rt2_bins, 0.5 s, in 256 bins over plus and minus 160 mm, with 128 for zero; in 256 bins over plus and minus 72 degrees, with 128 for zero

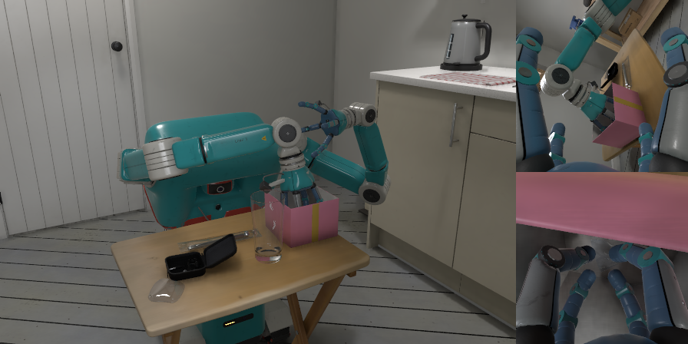R 604 31 39, 21 14 -97, -74 67 -6, 23, tips 0 -18 123, 19 0 123, 0 18 123, -18 0 123. L 402 168 198, 13 -99 -7, -95 -10 -31, 126, tips 0 73 123, 73 0 123, 0 -73 123, -73 0 123. Camera 1464 -526 503, -85 42 -32, 45 89 -2

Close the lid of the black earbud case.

0 118 122 170 128 128 128 181 128 123 128 133 128 128 128 134 128 123 128 128 128 128 128 128 128 128 0 128 128 128 128 128 128 128 128 128 128 128 128
